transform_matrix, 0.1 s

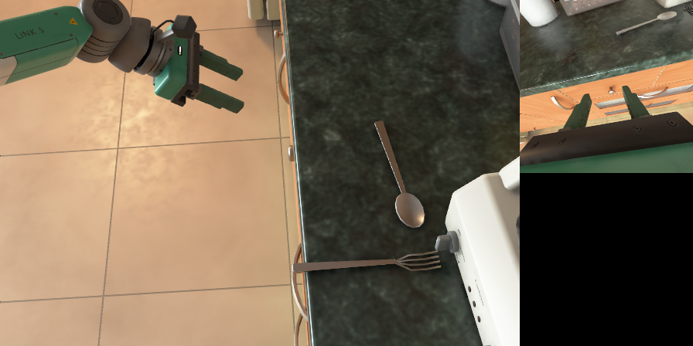R 275 192 214, 79 0 -62, 0 -100 0, 56. Camera 326 -555 1015, -2 59 -81, 100 -4 -5
matrix: 0.617 -0.005 0.787 0.275 -0.001 -1.000 -0.005 0.192 0.787 0.002 -0.617 0.214; gripper: 0.056

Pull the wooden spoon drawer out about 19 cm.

matrix: 0.617 -0.004 0.787 0.275 -0.001 -1.000 -0.005 0.192 0.787 0.002 -0.617 0.191
